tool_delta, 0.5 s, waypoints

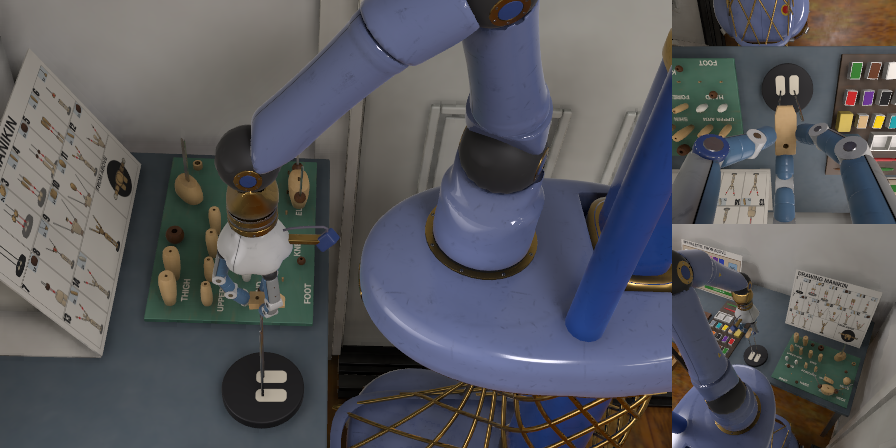R -60 925 691, 2 100 1, -50 2 -86, 21, tips 0 -17 146, 17 11 149, -17 10 147. Base. Camera 1160, 3 75 66, 100 -5 0

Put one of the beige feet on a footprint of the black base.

R513516503500501497485t500505498i496495497m503498499
